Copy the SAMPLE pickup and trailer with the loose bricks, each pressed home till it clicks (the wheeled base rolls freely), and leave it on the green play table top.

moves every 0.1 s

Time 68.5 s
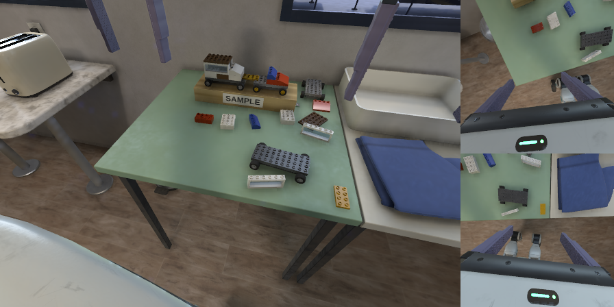C546 R561541309500600500591500460128e592486242 L451542359500600500591500460128e408490299 E524546

hold
B502500503
B507500512
B514500525
L499501501 B521501538
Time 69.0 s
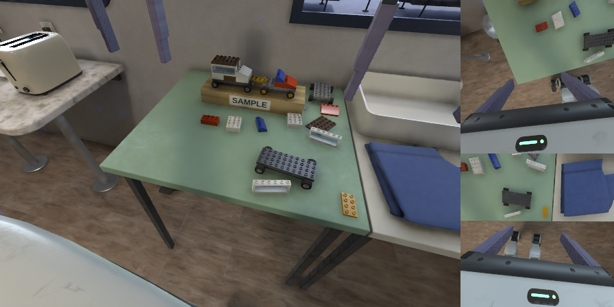C546 R561541309500600500591500460128e592486240 L451542359500600500591500460128e409490300 E524546

R499501502 B528501549
B533502558
L499501500 B537502565
B540503571
R499499500 L499500500 B543503575
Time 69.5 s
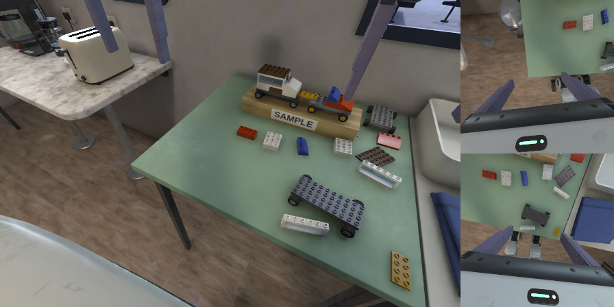C546 R560541309500600500591500460128e592486237 L450542359500600500591500460128e409490300 E524546

B543503576
B543503575
B541503572
B538502568
B534502561
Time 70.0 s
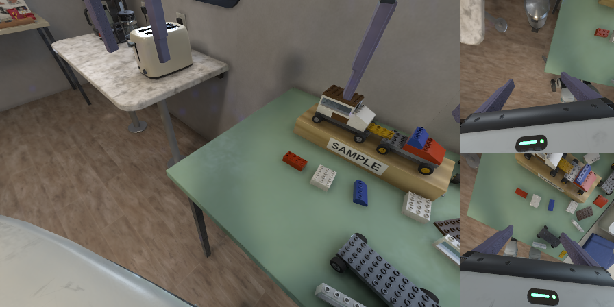C547 R560541309500600500591500460128e591485242 L450542359500600500591500460128e407490299 E524547

R500500499 B529502552
B523501541
B517500530
L501499499 B510500518
R501500499 L502499500 B503500506
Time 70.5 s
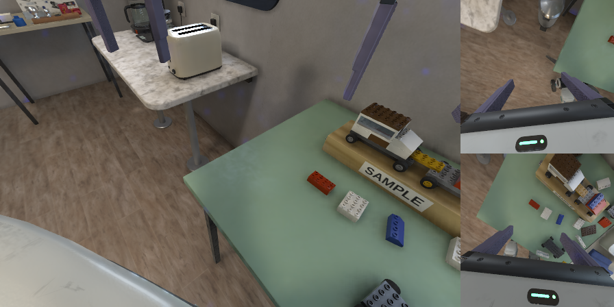C547 R560541309500600500591500460128e592486242 L450542359500600500591500460128e407490299 E524547

R501499499 B500500495
B500500487
R501500500 B500500480
B500500473
R501500499 L501500500 B500500466
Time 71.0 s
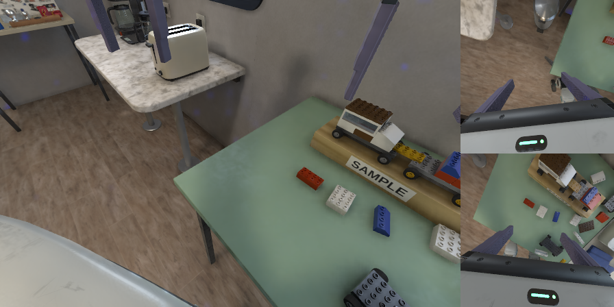C546 R561541309500600500591500460128e592486243 L451542359500600500591500460128e407490298 E524547

R501500499 B500500459
B500500452
L501500500 B500500446
B500500441
B500500436
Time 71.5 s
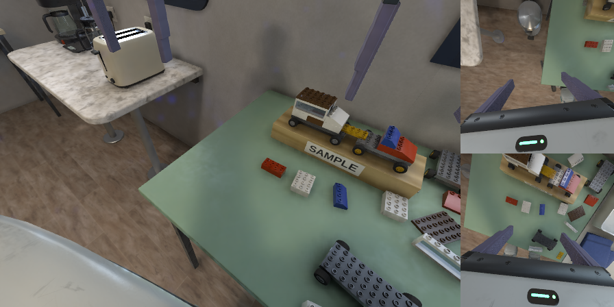C546 R561541309500600500591500460128e592486242 L451542359500600500591500460128e408490300 E524547

R501500499 B500500431
B500500427
B500500423
L501500500 B500500420
B500500419
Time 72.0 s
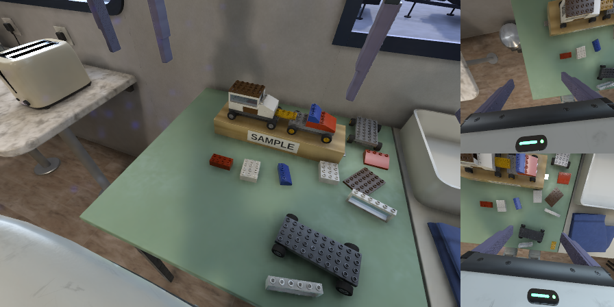C546 R561541309500600500591500460128e591486245 L451542359500600500591500460128e406490297 E524547

B500500418
B500500417
B500500417
B500500417
B500500419
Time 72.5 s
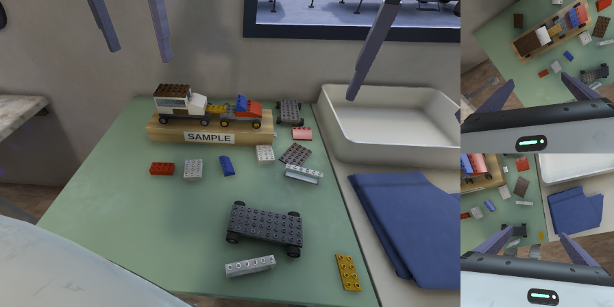C546 R561541309500600500591500460128e591486245 L451542359500600500591500460128e406490297 E524547

B500500421
B500500424
B500500427
B500500431
L499500500 B500500436
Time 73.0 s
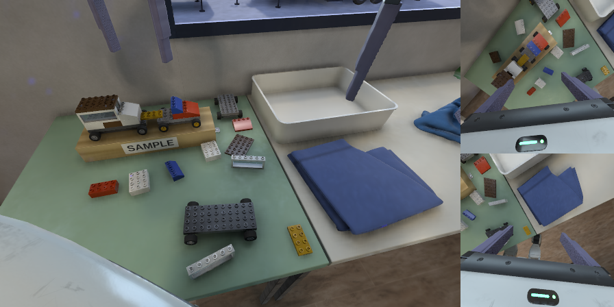C546 R561541309500600500591500460128e592486244 L451542359500600500591500460128e406490298 E524546

B500500442
B500500447
R499500501 B500500453
B500500460
L499500500 B500500467
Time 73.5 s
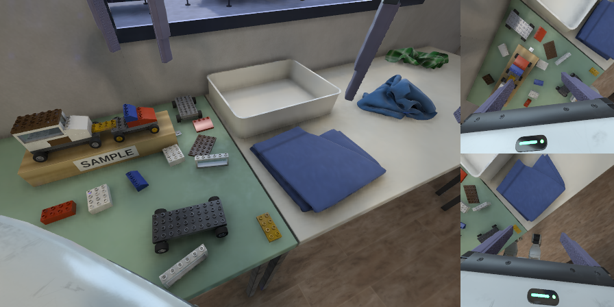C546 R561541309500600500591500460128e592486242 L451542359500600500591500460128e408490300 E524546

B500500473
B500500481
L499500500 B500500489
R499500500
hold
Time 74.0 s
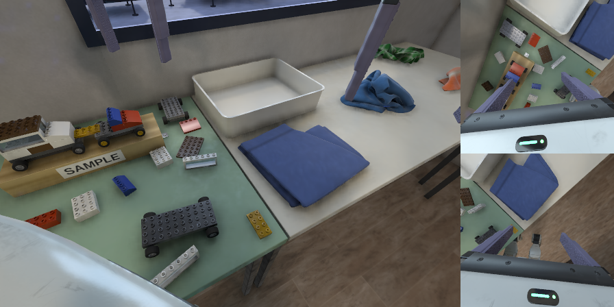C546 R561541309500600500591500460128e592486242 L451542359500600500591500460128e408490300 E524546

hold
L500500499
hold
hold
L499500499
L495502494
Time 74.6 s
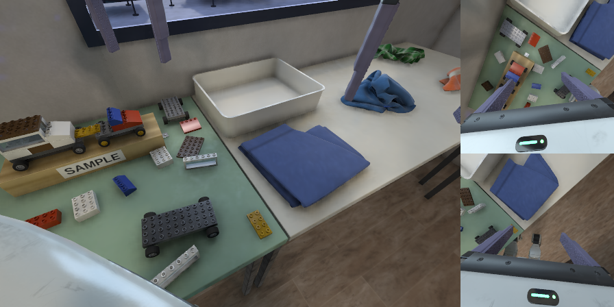C546 R561541309500600500591500460128e592486242 L451542359500600500591500460128e408490299 E524546

L489505488500501500500
L481510479500502500500
L473516472500503500500
L467523465499503500500
L463528460499503500500
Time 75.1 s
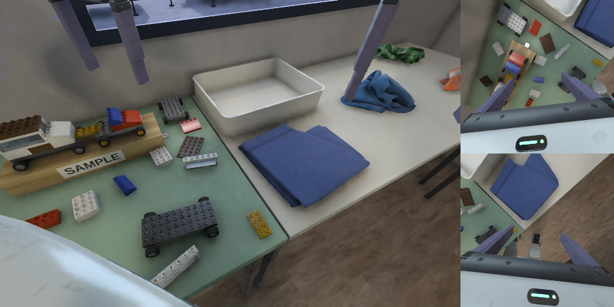C546 R561541309500600500591500460128e592486242 L439549347500600500590500456128e391498291 E524546

L466529462499503500500
L471527468499503501500
L479521477499503501500
L486514484
L492507491
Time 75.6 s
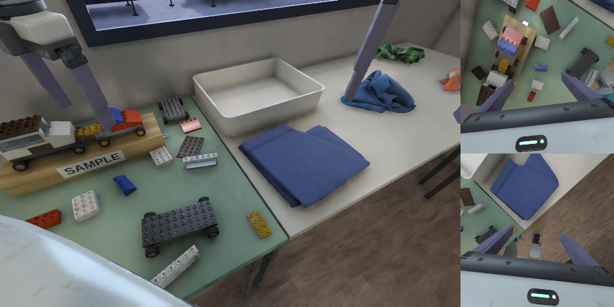C546 R561541309500600500591500460128e592486242 L426561332500600501588500452128e375522283 E524546

hold
hold
hold
hold
hold
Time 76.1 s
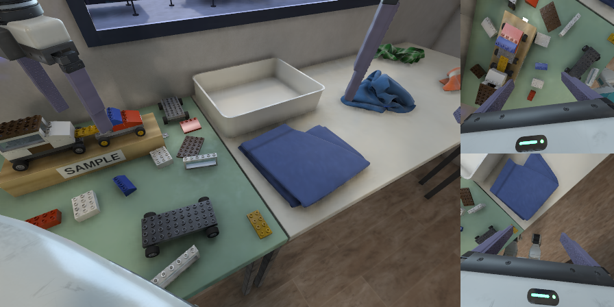C546 R561541309500600500591500460128e592486242 L425562330500600500588500452128e374523283 E524546

L499501501500499500500
L499502501500498499500
L499503501500497499500
L498504501499495499500
L498506501499494498500e498503497
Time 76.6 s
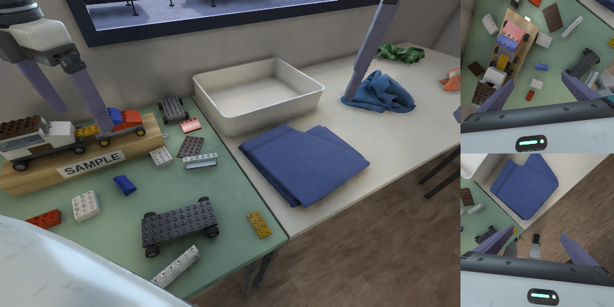C546 R561541309500600500591500460128e592486242 L424563331501600499590499456128e374524282 E524546

L498507501499493498500
L499507502499492497500
L499509503498492497500e497508497
L500511503498491497500e498507498
L501511503498490497500e498507498
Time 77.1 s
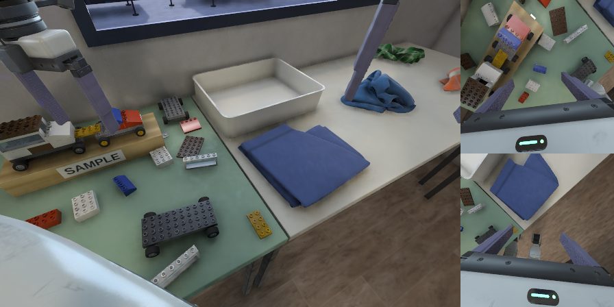C546 R561541309500600500591500460128e592486242 L424569332507600497596492472128e373528281 E524547

L502513503498490497500e499510500
L504514504498490496500e499511502
L505514504497489496500e500511503
L507514505497489497500e500511502
Re500499500 L509515505497490497500e502511504
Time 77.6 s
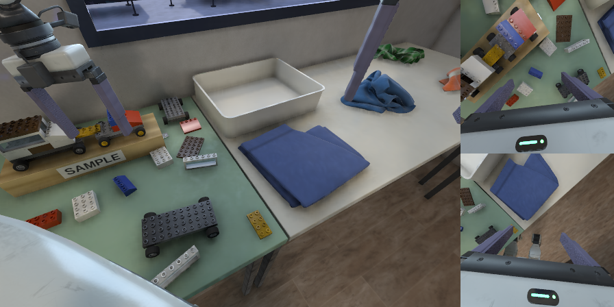C546 R561541309500600500591500460128e592486242 L426577334515599494599485492128e373534282 E524546

L511516505497490497500e502512506
L513515506497490497500e503511508
Re499499500 L514515506496491498500e505508508
L515513506497491498500e505505510
L516513506497491499500e505505510
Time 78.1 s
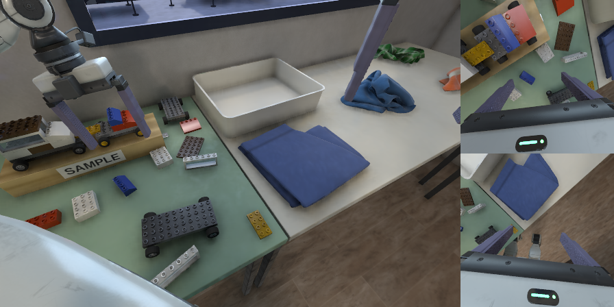C546 R561541309500600500591500460128e592485242 L434584338521597491597481511128e375539286 E524547

L516513506497492500500e507504512
L516511507497492501500e507502512
L516510508498492501500e508501512
L515509508499493502500e508498512
L513508507499493503500e508495512
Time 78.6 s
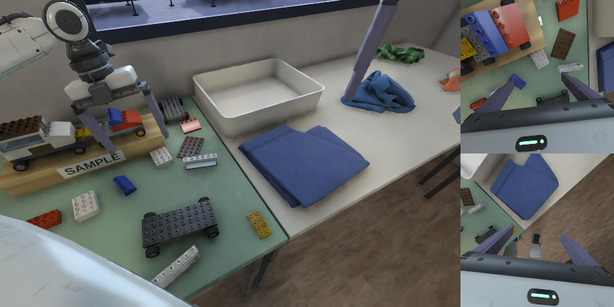C546 R561541309500600500591500460128e592485242 L442590341520597489595483525128e380540293 E524546

L511506508499493503500e508494511
L510505508500493503500e507492511
L508504508501493504500e507491510
Re500501499 L505503509501493505500e507491509
Re500500499 L503502509501493505500e507489508
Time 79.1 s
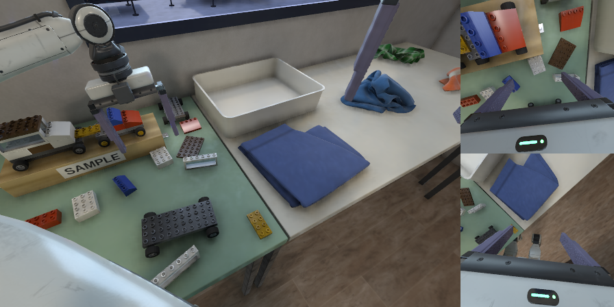C546 R561541309500600500591500460128e592485242 L447592346513599492592491539128e385536299 E524546

L501501509501493505500e507488506
L500500508502494504500e506488505
L499500508502494504500e505488504
L497499508502494504500e504489503
L496499508502495504500e504491503
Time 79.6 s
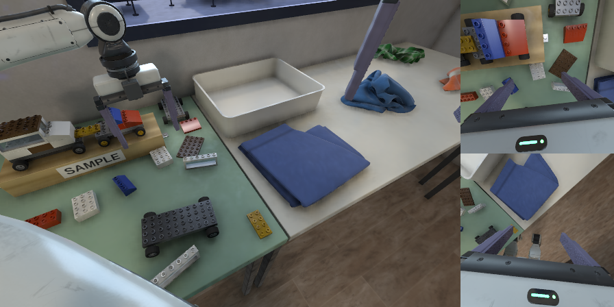C546 R561541309500600500591500460128e592485242 L446592351506600496587497549128e388529302 E524546

L496499507502495504500e503492502
L496498506502496503500e502493501
L496498505502497503500e501494500
L497499504502497502500e501495500
L498499503501498501500e501495500
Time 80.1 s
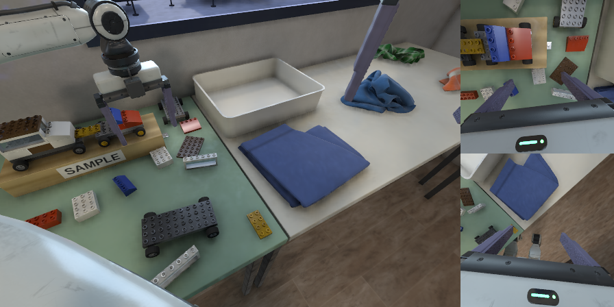C546 R561541309500600500591500460128e592485242 L444591354501600500583500555128e389526302 E524546

L498499501500499501500
hold
hold
R507500498 L502500499498500498460
R516500496 L504501497496500497460
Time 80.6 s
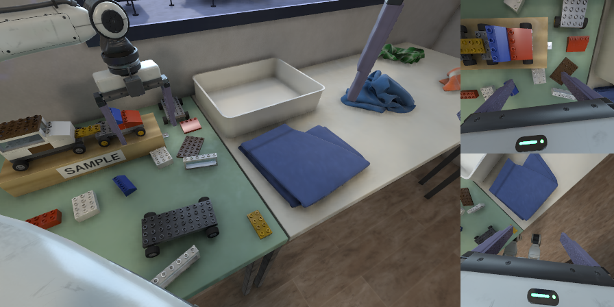C546 R563541309500600500591500460128e593485241 L444591353502600498583500556128e389525302 E524546

R527500494500501500500 L505503495492500495460
R536500492 L507505494490500493500
R546500490500501500500 L507506494490499492460
R554500488500501500500 L506507495491500494465
R557500487500502500500e521508480 L504507497494500496500
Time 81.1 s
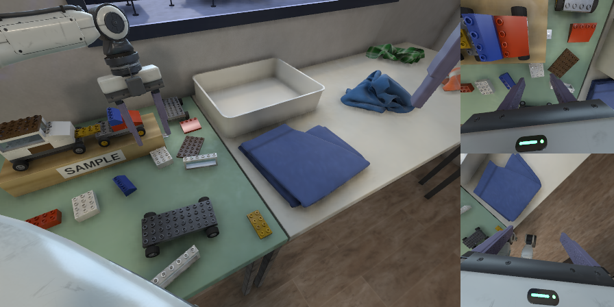C546 R586541303499600500591501458128e604489233 L447594351513597481583500556068e391526305 E524546

R556500488e517507482 L502507498497500498500
R549500489e514507486 L500506499
R540500490499501499500e510506490 L500504500499500500500
R530500493e506504494 L500502500
R520500496500501499500
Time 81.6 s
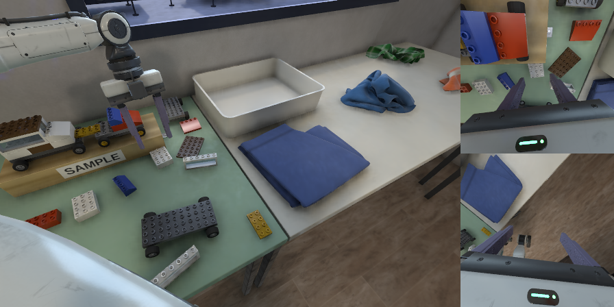C546 R608541298500600500590500456128e611493226 L448596350514597479583500556068e392527305 E524546

R510500498
hold
R500500500500500500500
hold
L500502500
L500510500
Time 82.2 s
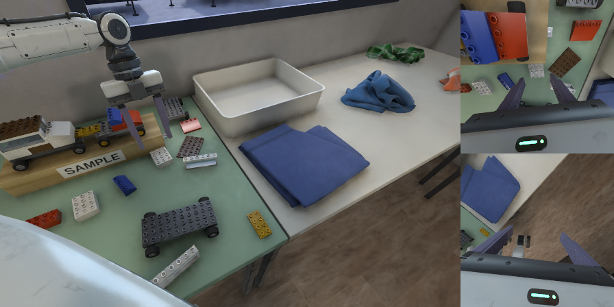C546 R610541298500600500590500456128e611493225 L448597350514597479583500556068e392527305 E524546

L500519500
L500524500
L500524500
L500521499
L500518499
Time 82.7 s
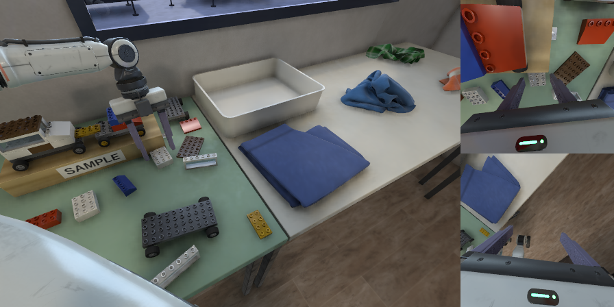C546 R610541298500600500590500456128e611493225 L448609350514597479583500556068e393531306 E524546

L500514500
L499509500
L500505500
L500502500
L500501500
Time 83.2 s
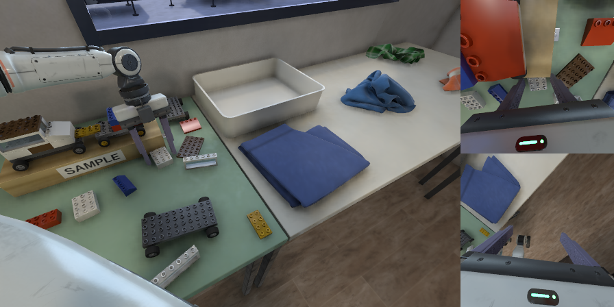C546 R610541298500600500590500456128e611493225 L448613350514597479583500556068e393532306 E524546

L500500500500500500468
L500500500
hold
hold
hold
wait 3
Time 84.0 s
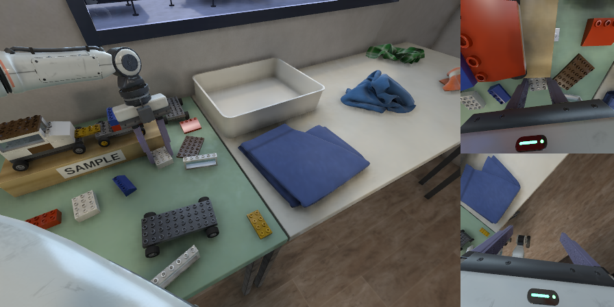C546 R610541298500600500590500456128e611493225 L448613350514597479583500556046e393532306 E524546

L499493497
L499485492500501500500e493492493
L498478483501502500500
L497476473500504500500
L498481461499505500500
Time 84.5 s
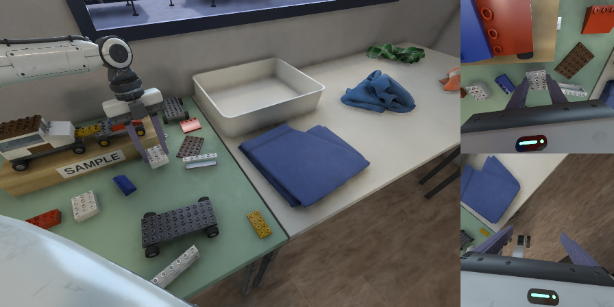C546 R610541298500600500590500456128e611493225 L447604343513597480585500553046e388530302 E524547

L501489451499506500500
L506496444499508500500
L510499440499508500500
L516500441498508499500
L521500445498508499500
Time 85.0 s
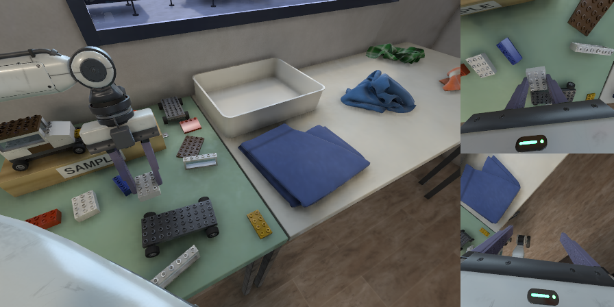C546 R610541298500600500590500456128e611493225 L451602314511597478591500542046e379532291 E524547

L523501452499507500500
L522501461499506500500
L518500472499504499500e509493510
L513500481499503499500
L507500490
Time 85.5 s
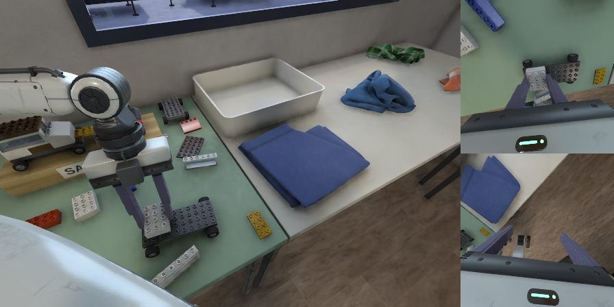C546 R610541298500600500590500456128e611493225 L461602295508597476595500532046e382530295 E524547

hold
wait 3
L500500500
hold
hold
L500503500
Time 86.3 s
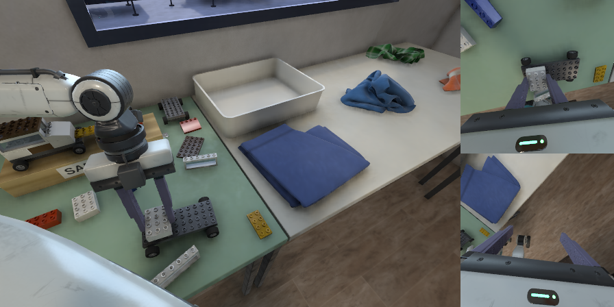C546 R610541298500600500590500456128e611493225 L461602294509597476595500532046e382530296 E524546

L500506500
L500505500
L500503500
L500502500
L500503500
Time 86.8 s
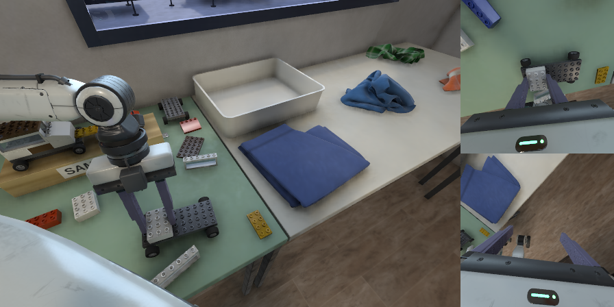C546 R610541298500600500590500456128e611493225 L461604294508597476595500532046e382531296 E524546

L500506500
L500510500499500501500
L499516500
L498520499499500501500
L498519499
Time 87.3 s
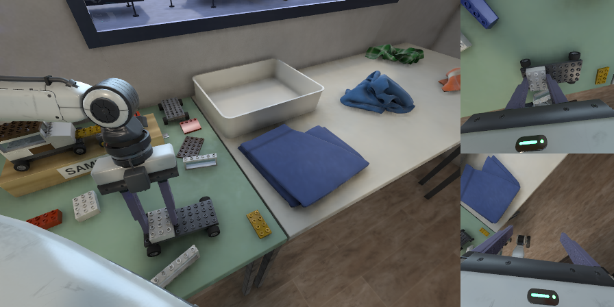C546 R610541298500600500590500456128e611494226 L462605295508597475595500532046e383531298 E524546

L497518499
L497513499
L497509499
L497505499500500500500
L498502499
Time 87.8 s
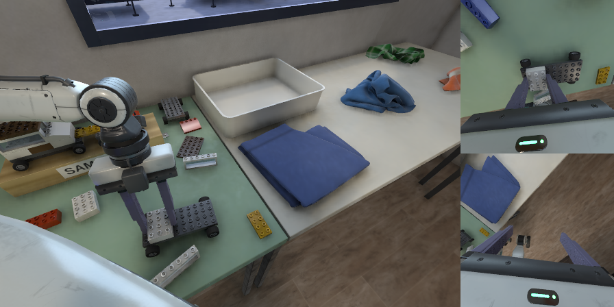C546 R610541298500600500590500456128e611493225 L461605294508597475595500532046e383531297 E524547

hold
L500501500
hold
hold
hold
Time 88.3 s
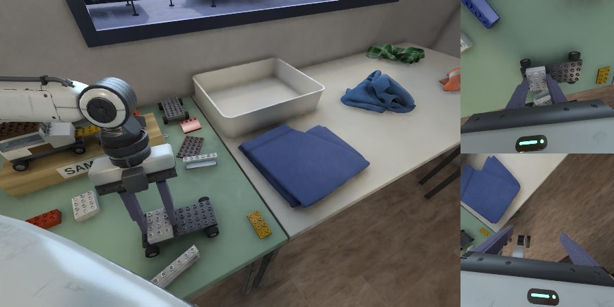C546 R610541298500600500590500456128e611493225 L461605294508597475595500532046e383531296 E524546

hold
L500501500500500500514
hold
hold
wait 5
L500494500
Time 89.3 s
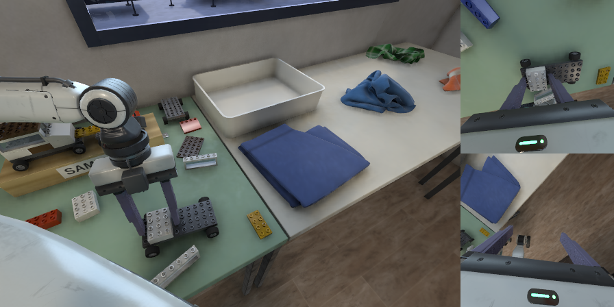C546 R610541298500600500590500456128e611493225 L461605294508597475595500532060e383531296 E524546

L500487500
L500478500
L501470501500499500523
L505462505502497501500
L510457510503493502500
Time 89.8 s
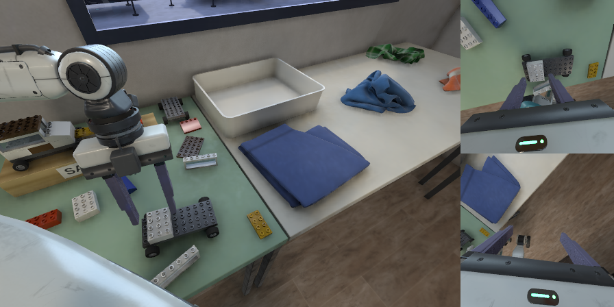C546 R610541298500600500590500456128e611493225 L462592295508597477594500534066e383528296 E524546

L517454517504488503500e517475514
L523453524506484503500e524469517
L529457530508480505500e532466520
L533462533509477506500e540465521
L531471531508478506500e539469517
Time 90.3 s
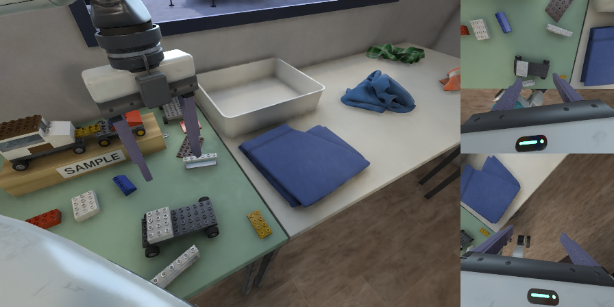C546 R610541298500600500590500456128e611493225 L475567308505599492579501562083e398512306 E524546

L526479526506481505500e534475512
L518488520505486504500e526483507
L512494514504491503500
L506499507502495501500
L502500502
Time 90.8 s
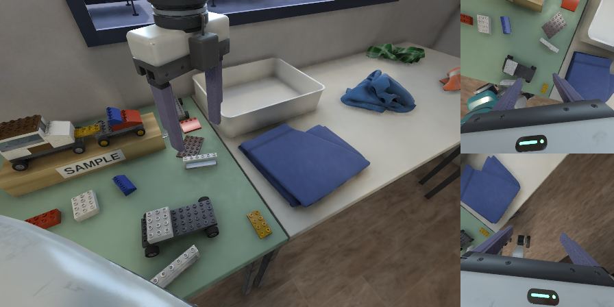C546 R610541298500600500590500456128e611493225 L484561318499600500562500579083e411503310 E524547

hold
hold
B500500499
B500500492
B500500477
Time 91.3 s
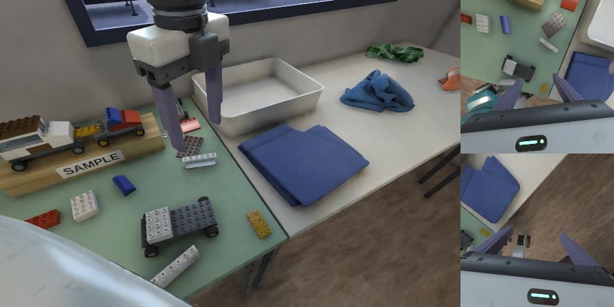C546 R610541298500600500590500456128e611493225 L485561318500600500562500579083e411503310 E524546

R501500499 L501500500 B500500461
B500500447
R501500499 B500500438
L501500500500501500500 B500500432
B500500431
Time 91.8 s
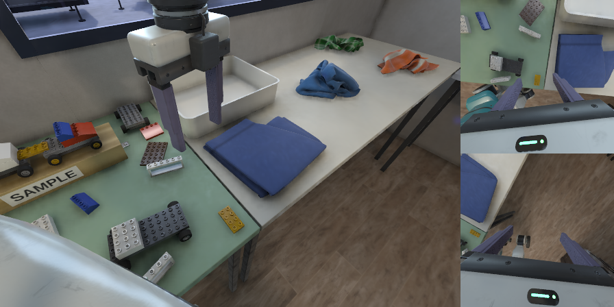C546 R610541297500600500590500456128e611493225 L485561318500600500562500578083e411503310 E524547

B500500434
R500500500 B500500441
B500500452
B500500467
L499500500 B500500483
